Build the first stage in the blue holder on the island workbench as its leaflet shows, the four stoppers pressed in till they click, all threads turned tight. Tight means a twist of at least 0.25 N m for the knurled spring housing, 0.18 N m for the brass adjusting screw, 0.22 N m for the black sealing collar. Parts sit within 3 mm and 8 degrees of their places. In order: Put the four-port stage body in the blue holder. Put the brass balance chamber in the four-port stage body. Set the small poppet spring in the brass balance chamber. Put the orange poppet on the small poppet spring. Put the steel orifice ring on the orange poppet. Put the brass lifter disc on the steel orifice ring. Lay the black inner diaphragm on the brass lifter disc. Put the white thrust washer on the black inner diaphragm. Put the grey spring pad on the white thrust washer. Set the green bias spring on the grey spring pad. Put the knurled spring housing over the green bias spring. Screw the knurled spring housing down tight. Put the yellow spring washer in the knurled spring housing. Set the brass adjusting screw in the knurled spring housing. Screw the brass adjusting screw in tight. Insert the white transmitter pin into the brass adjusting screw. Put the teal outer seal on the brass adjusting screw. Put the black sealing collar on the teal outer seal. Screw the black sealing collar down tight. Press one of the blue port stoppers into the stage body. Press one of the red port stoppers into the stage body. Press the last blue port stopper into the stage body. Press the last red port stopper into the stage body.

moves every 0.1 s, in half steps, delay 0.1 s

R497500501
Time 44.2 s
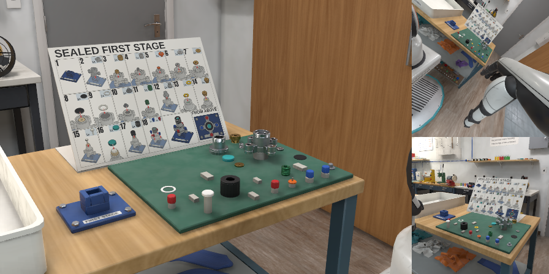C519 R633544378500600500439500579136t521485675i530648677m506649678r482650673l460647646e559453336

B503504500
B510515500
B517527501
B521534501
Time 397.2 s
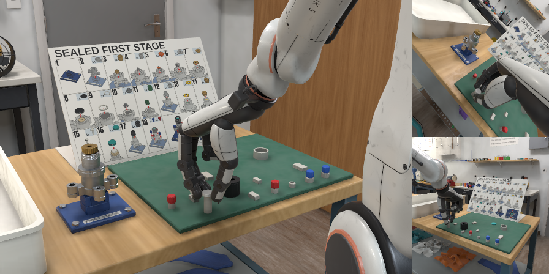C519 R499593436500600500421500561013t521549677i534584678m509582678r486557587l470557578e542474333

R500486500
R500472500r499501497l500501497
R500462500
R500462500r499502498l500501498
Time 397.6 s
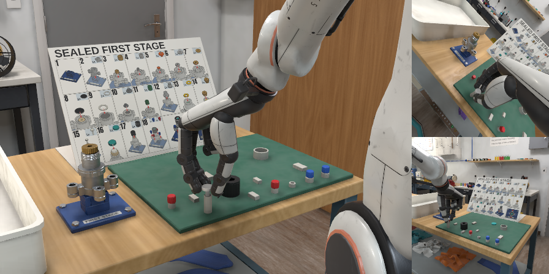C519 R499588436500600500421500561013t521549677i534584678m509582678r486558583l470558575e542474330

R498462499
R496462499498502499500
R483460500498516499500
R471462500500528500500
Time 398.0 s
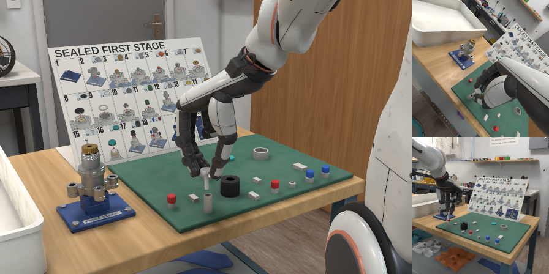C519 R497580436500600500424500565013t521549677i534584679m509582678r486559582l469559574e543474325

R466462501500534500500
R464468500500534500500
R460474502502532501500
R458478501502530501500
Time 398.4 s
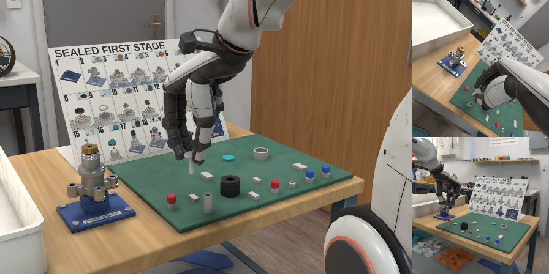C519 R490574436501600499440501580013t521549677i534584679m509582678r486560582l469559574e546475321

R458478501501530503500
R458478501499530502500
R457478500500532500500
R456480501500532500500
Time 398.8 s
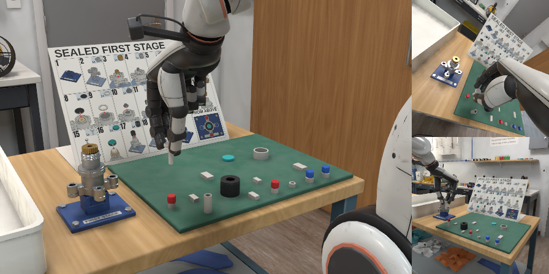C519 R481569436500600499459501591013t521549677i534584679m509582678r486560582l469559574e549475322

R456480501500532500500
R450480503500536500500
R436474502500546500500
R426468503500554500500
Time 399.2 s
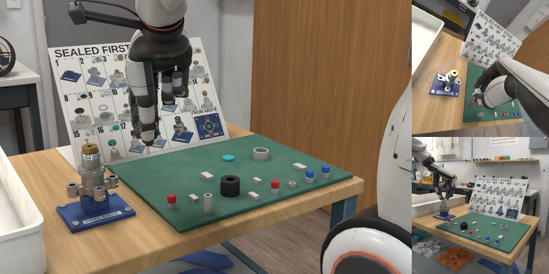C519 R469564437500600500490500600013t521549677i534584679m509582678r486560582l469559574e546474330

R416466504500562500500
R413468504500562500500
R427484504498548499500
R451502501498530499500
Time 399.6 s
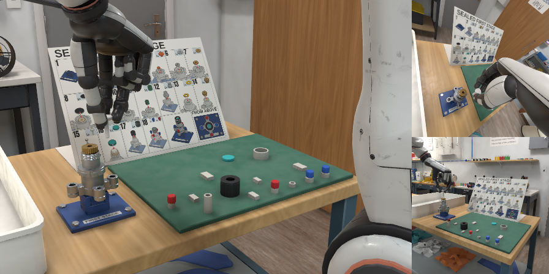C519 R452557438499600501530499596013t521549677i534584679m509582678r486560582l469559574e533475341

R477508499497514501500
hold
hold
hold
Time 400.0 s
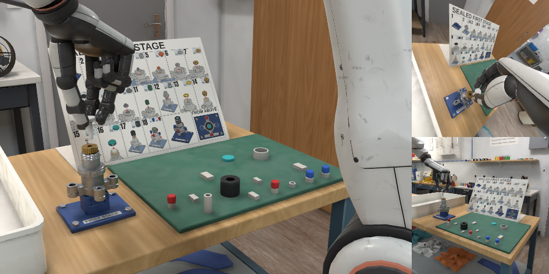C519 R448558438500600500539500592013t521549677i534584679m509582678r486560582l469559574e524476347

hold
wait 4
R504498501
R504496501
hold
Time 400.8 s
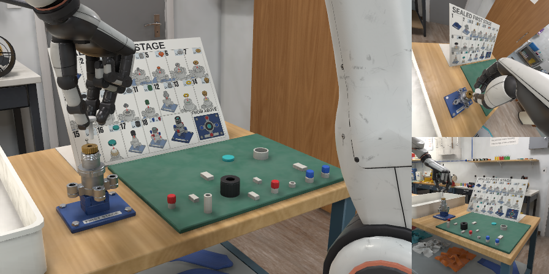C519 R448558438500600500538500592013t521549677i534584679m509582678r486560582l469559574e524476347

hold
hold
R500500500
R498502503
R495504504
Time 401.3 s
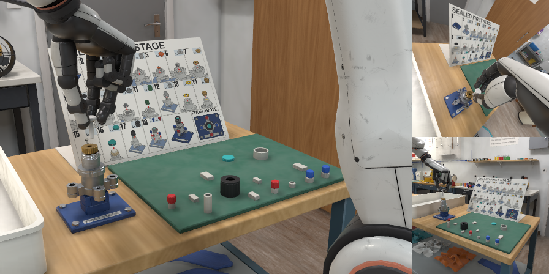C519 R448558438500600500538500592013t521549677i534584679m509582678r486560582l469559574e524476347

R495506504
R496508502
R499508502
R503506499
